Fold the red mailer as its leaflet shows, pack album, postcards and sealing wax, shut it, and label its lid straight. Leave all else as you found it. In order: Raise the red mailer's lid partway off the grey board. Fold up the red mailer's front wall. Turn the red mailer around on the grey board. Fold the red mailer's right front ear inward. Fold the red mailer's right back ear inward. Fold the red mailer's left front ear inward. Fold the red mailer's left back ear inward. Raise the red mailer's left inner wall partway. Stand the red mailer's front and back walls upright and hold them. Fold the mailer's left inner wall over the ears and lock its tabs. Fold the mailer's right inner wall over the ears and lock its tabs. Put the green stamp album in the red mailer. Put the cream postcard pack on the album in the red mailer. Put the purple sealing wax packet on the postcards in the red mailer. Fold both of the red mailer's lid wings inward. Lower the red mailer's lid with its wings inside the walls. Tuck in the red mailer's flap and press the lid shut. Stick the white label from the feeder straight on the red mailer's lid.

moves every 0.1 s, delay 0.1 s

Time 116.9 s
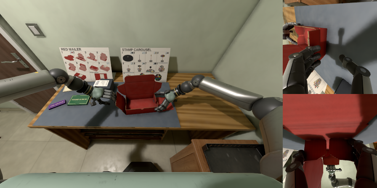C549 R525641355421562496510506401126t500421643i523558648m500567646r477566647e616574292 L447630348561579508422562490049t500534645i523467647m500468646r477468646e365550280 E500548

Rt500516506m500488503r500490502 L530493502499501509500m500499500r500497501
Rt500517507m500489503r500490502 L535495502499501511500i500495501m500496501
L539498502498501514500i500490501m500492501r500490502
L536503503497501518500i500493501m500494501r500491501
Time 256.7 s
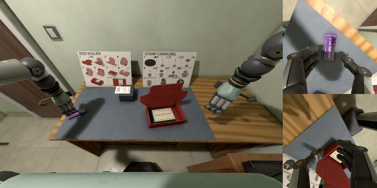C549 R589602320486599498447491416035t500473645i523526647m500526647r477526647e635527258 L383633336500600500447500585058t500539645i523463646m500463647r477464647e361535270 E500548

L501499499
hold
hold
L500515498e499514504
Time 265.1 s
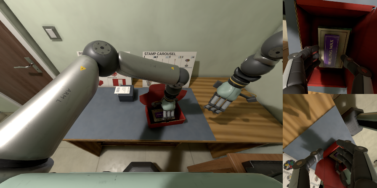C549 R588602320486599498447491416035t500473645i523526647m500526647r477526647e634527257 L535635328500600500486500599057t500538645i523464647m500464647r477467646e467534313 E500548

L474471482t500498500
L458481480t500498500e461477503
L447486479e454476501
L444488478e450482500
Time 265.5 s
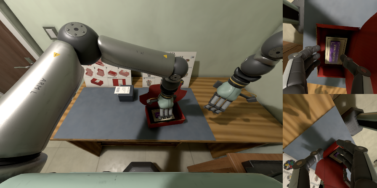C549 R588602320485599498447491416035t500473645i523526647m500526647r477526647e634527258 L525622322500600501486500599053t500537645i523466647m500466646r477466646e455524314 E500548

L444489478
L450491480
L472495488
L491498496
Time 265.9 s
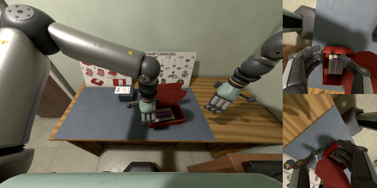C549 R588602320486599498447491416035t500473645i523526647m500526647r477526647e635527258 L502617313501600500486500599052t500536645i523466646m500466646r477466646e433518313 E500548

L500500499
hold
hold
R498498499500499499500
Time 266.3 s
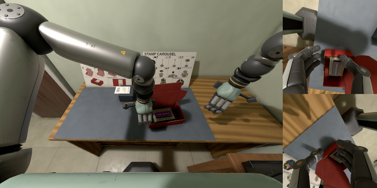C549 R588602320485599498447491416035t500473645i523526647m500526647r477526647e634527258 L500617312500600500486500599052t500536645i523466646m500466646r477466646e431518313 E500548

L497499499
R499499499500500500500 L496499499
hold
hold
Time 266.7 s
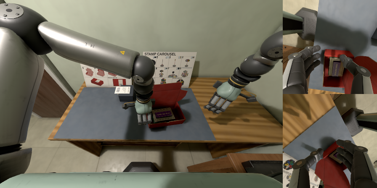C549 R588602320486599498448491415035t500473645i523526647m500526647r477526647e635527258 L500617312500600500486500599052t500536645i523466646m500466646r477466646e430518313 E500548

hold
hold
R498499498 B497497496
B488489485
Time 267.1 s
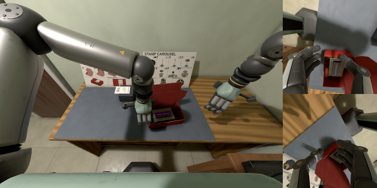C549 R588602320486599498448491415035t500473645i523526647m500526647r477526647e634527258 L499617312500600500486500599052t500536645i523466646m500466646r477466646e430518313 E500548

L501499497 B477479470
B467471457
B462467451
B462467452
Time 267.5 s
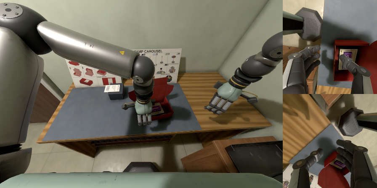C549 R589602319486599498448491415035t500473645i523526647m500526647r477526647e633527261 L500617311501600500486500599052t500536645i523466646m500466646r477466646e427517312 E500548

L498500500 B468472460
B478481473
B491492488
hold
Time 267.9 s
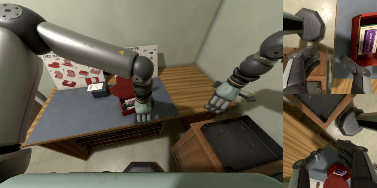C548 R587602321485599498448491415035t500473645i523526647m500526647r477526647e631527262 L498617313500600500486500599052t500536645i523466646m500466646r477466646e426518315 E500548

hold
hold
hold
hold
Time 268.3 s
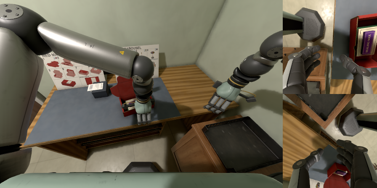C549 R588602320486599497448491415035t500473645i523526647m500526647r477526647e636527257 L500618312501600499486501599052t500536645i523466646m500466646r477466646e431518312 E500548

hold
hold
hold
hold
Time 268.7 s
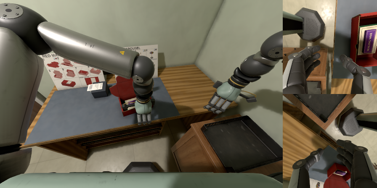C549 R588602320486599498448491415035t500473645i523526647m500526647r477526647e634527258 L499617313500600500486500599052t500536645i523466646m500466646r477466646e430518313 E500548

R479497514502495501500 L480492506502493498500t500498500i500501500m500501500r500501500
R460495529504490502500 L461484513504486496500t500495500i500505500m500505500r500505500
R449493536505489502500 L450481517505484494500t500495500
R448494536506489502500e472481536 L450483517505484494500t500495500i500505500m500505500r500505500
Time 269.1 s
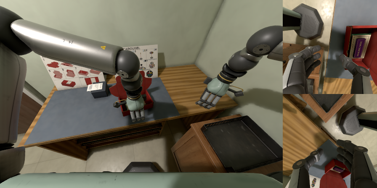C549 R577601329484599500456493410035t500473645i523526647m500526647r477526647e629522266 L488613317504600504473497596048t500534645i523468647m500468646r477468646e418517311 E500548

R450494536506488503500e469483536 L453482516505483495500t500495500i500505500m500505500r500505500
R453494535505488503500e468487535 L456482515505484495500t500493498
R454495535506488503500e466491535 L455481516505484495500t500498500i500501500m500501500r500501500
R453495535506489503500e465494532 L455483516505484495500t500496499i500502500m500501500r500501500e458503467
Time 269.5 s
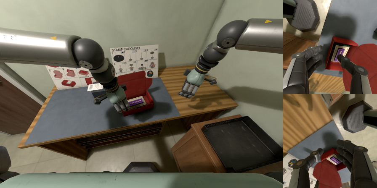C549 R556599345481598504473498404035t500473645i523526647m500526647r477526647e617515281 L469605325511599513449494586037t500528645i523474647m500473646r477474646e394517300 E500548

R452494535506489503500 L458484518505483495500t500500501i500501500e466497466
R452494535506489503500 L463485520505485496500e475498472
R456494534506489503500 L475487525506493499500e487500486
R461495533507490503500 L488491530506502501500e499500500
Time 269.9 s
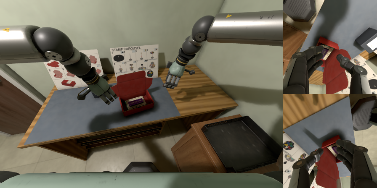C549 R535597361476597508490506401035t500473645i523526647m500526647r477526647e602512295 L452598334513596524431492572036t500528645i523474646m500474646r477474646e378517285 E500548

R466496532508491503500 L497494534507507503500
R468496531509491503500 L502496536507508504500
R469495529509491503500 L504496537507508503500
R472495527508492503500 L504495534507507503500
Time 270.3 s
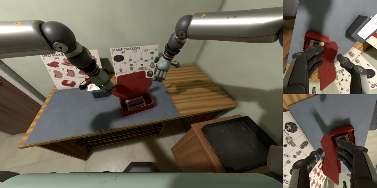C549 R519595375470594515504517402035t500473645i523526647m500526647r477526647e588513303 L450597350512594531439482577036t500528645i523474646m500474646r477474646e380517287 E500548

R483496516505495502500 L502496519505504502500
L501498505
hold
hold
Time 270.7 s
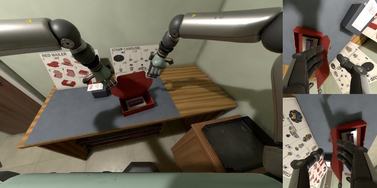C549 R513594381467593518510522403035t500473645i523526647m500526647r477526647e581514306 L451596358512593536443477579036t500528645i523474646m500474646r477474646e383517289 E500548

R501500499501500500500
hold
R500500499 L501500499
L503499499
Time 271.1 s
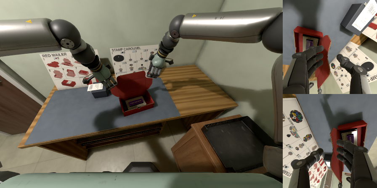C549 R512594382467593519510523403035t500473645i523526647m500526647r477526647e582514306 L451596358512592536443477579036t500528645i523474646m500474646r477474646e382518290 E500548

L504499499
hold
hold
hold
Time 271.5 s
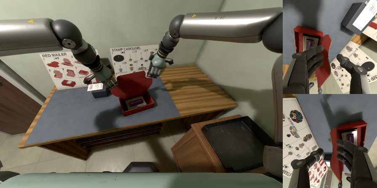C549 R512594382467593519510523403035t500473645i523526647m500526647r477526647e582514306 L452596358512592536443477579036t500528645i523474646m500474646r477474646e383517290 E500548

R500512499498502499500 L500512500498499500500e504503505
R500525500496503498500 L501525501496498499500e506508510
R500530501496504497500 L501530503495497499500
R500528500496506497500 L501528503495496499500
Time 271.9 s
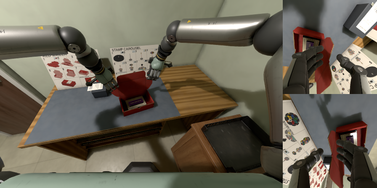C549 R512601382470594516508519402035t500473645i523526647m500526647r477526647e580517308 L452603359512594533441480578036t500528645i523474646m500474646r477474646e384519292 E500548

R499521497495513499500 L503520500496488497500
R498510495494521501500 L506510498496478495500
R497503493493528502500 L507503497496472494500
R496500492493532503500 L508500497496469493500e510503509
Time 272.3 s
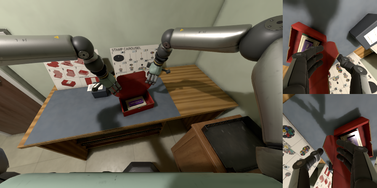C549 R512609381474595515483510402035t500473645i523526647m500526647r477526647e577522311 L454611359510595528423490563036t500528645i523474646m500474646r477474646e387523297 E500548

R496499492493532504500 L508499497497468492500e507501506
R498498493494531505500 L507498496499469492500e506502505
R499498492495531506500 L507497495500469492500e504503504
R498498490495529506500e509506499 L508497494501470492500t500499499e504503504
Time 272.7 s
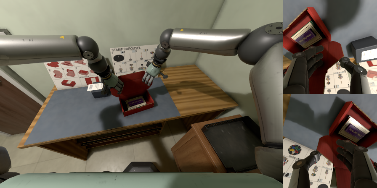C549 R510609378475595517439498421036t500472645i523526647m500526647r477527647e579525312 L456611358508595529402502521037t500528646i523474646m500474646r477474646e390524299 E500548

R496497489495526506500e506505500 L510498494501473492500e506502505
R494497489496522505500e504506501 L511498496500478493500
R492498489496517505500e502505501 L513498497500484494500r500501500
R490498488496512505500 L516498497500489494500
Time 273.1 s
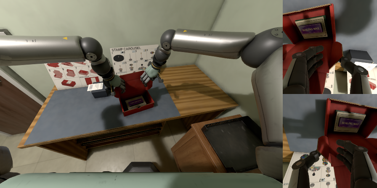C549 R508608374474595520415488448038t500470645i523526647m500526647r477526647e582528311 L460610356507594532402512484038t500530645i523474646m500474646r477475646e391524301 E500548

R487498486497505505500t500504499 L519497498501495494500t500496499
R486499486498499505500 L519498499502501494500i500501500m500501500r500501500
R491499490499497504500t500505499 L513499499t500491498i500504499m500503499r500503499
R497499495500495502500t500506499 L505499498501504499500t500487497i500506499m500506499r500506499
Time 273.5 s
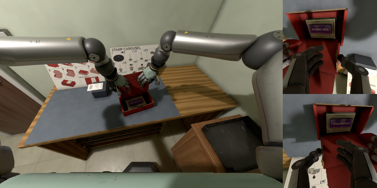C549 R503608369469593518413480455039t500469645i523526647m500526647r477525647e584529311 L467610356512593534405521478038t500530645i523475646m500474646r477475646e393525302 E500548

R504500498504482499500 L499499495503518503500t500487497
R509501498508467498500t500506498 L495500492505533507500t500500501i500497501m500498501r500497501
R511500497509460498500t500506498 L492500490506540508500t500503501i500495501e482501487
R512501496509458498500 L492500490506542508500t500505501e482500486
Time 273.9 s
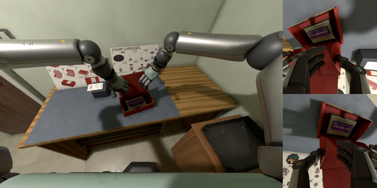C549 R505608369465593514433485427036t500472645i523526647m500526647r477525647e587529310 L467610353518593533402515512029t500524644i523478646m500477646r477477646e389526300 E500548

R512500497510459498500t500504499 L492501490506542508500t500504500e485502488
R511501499510459498500 L492501491506541508500t500502500e488503490
R511501502512459499500t500502500 L491501494508540509500m500499500e488503490
R511501505514460501500 L488502496511540509500e488503489
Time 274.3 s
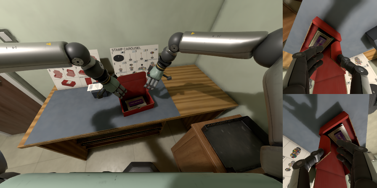C549 R510609368462592506482498402034t500474644i523526647m500526647r477525647e588526309 L463610350525592529422502562037t500529645i523475647m500475647r477474647e382527294 E500548

R511500507514461501500t500501500 L486501498512540509500e487503488
R511501508515460502500t500500501 L486501500513540509500e487504488
R511501509516460502500t500499501 L485502500513539509500t500499501e488504488
R511501510516461502500t500498501 L485501500513539509500e490504489
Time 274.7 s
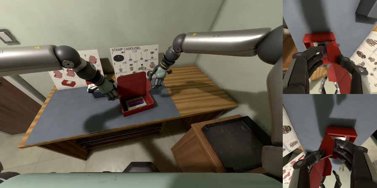C549 R514610371459591501541520411033t500475644i523526647m500526647r477525647e588523308 L458611350530591528472480594037t500529645i523474647m500474647r477474647e376528288 E500548

R511502510515461502500e493504504 L485501500513540509500t500499500e490503489
R511502509514464502500t500498500e494508506 L487501500512537508500
R507501505509478501500e495505504 L493500500508523505500
R503500501504492501500
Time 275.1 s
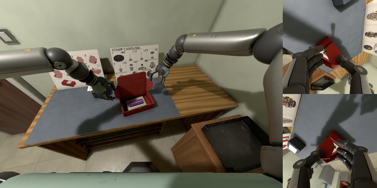C549 R519611376456590497582539457035t500473645i523526647m500526647r477525647e586523309 L451612350535590526534461585036t500528645i523474647m500474647r477474647e371529283 E500548

R501499498 L500499498
R501498498500500500500
hold
hold
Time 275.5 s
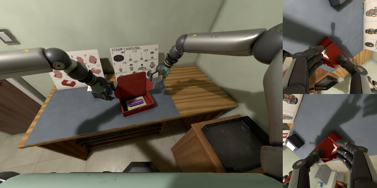C549 R519611376456590497583540461036t500473645i523526647m500526647r477525647e586523309 L451612350536590527537460584036t500528645i523474647m500474647r477474647e370529282 E500548

R500500499
hold
R501500498 L501499499
hold
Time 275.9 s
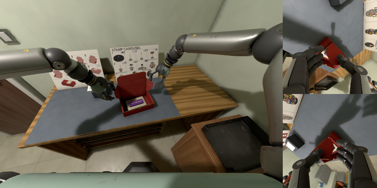C549 R519611376456590497583540461036t500473645i523526647m500526647r477525647e585523309 L451612350536590527537460584036t500528645i523474647m500474647r477474647e370529282 E500548

hold
hold
R498495510506485500500e483503507 L495496510505516504500
R495491520511471500500e468502511 L490492520509530507500
R487491518510474500500 L496491523507526506500
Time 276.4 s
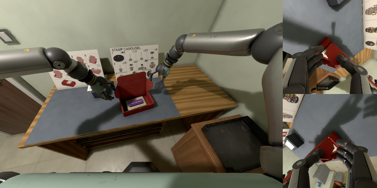C549 R519610378456590496586541470036t500473645i523526647m500526647r477525647e583524310 L450612352536590526546459579036t500528645i523474647m500474647r477474647e371529283 E500548

R481493509506484500500 L505492520504517504500
R481495499502492500500 L515494512502509502500
R482496491499497501500 L521496506500504500500
R484497486498500501500 L523497501499501499500
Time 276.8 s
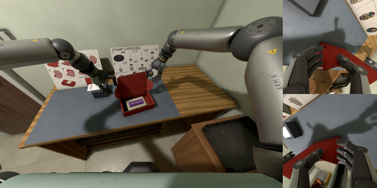C549 R512608383458590493591542499036t500473645i523526647m500526647r477525647e572523312 L451609360537590522569458559036t500528645i523474647m500474647r477474647e377526288 E500548

R486500484498501500500 L522499498499499498500
R489502483497501500500 L520501495498499497500
R492503482496501501500 L517503491498499497500
R499506481496501502500 L513506486498499496500r500503499
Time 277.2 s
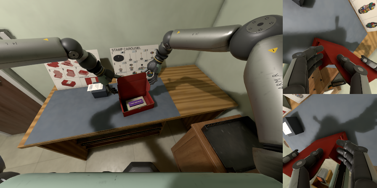C549 R505608377457590490590543498036t500473645i523526647m500526647r477528647e571522313 L460609360540590519568457559036t500528645i523474647m500474647r477472647e381526293 E500548

R505509479495500503500 L510509481498500495500
R508512478496500504500r500497499 L508511480499501494500
R508515480497499505500r500496499 L507513481501501494500r500503500
R507517482498499506500 L506517482502501494500t500499500
